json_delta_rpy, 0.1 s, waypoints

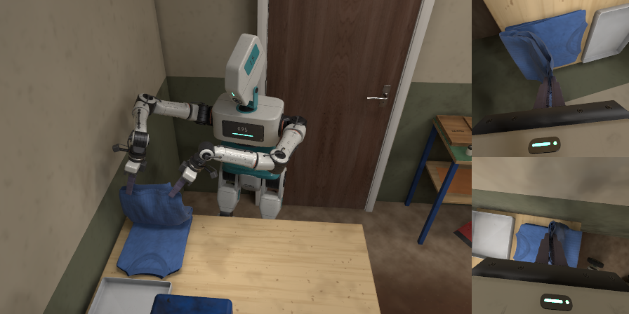R 578 -383 275, 23 -27 -94, -96 -20 -17, 7. L 541 -202 269, 26 -56 -79, 96 20 18, 6. Base. Camera 1553 394 1387, -74 -23 -63, -27 96 -3

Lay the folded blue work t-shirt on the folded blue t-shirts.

{"right": {"position": {"x": 20.0, "y": 6.0, "z": -11.9}, "rotation": {"roll": 0.1, "pitch": 0.5, "yaw": 0.0}, "grip": 0.05}, "left": {"position": {"x": 20.4, "y": 6.4, "z": -12.4}, "rotation": {"roll": -0.2, "pitch": 0.2, "yaw": 0.1}, "grip": 0.04}}
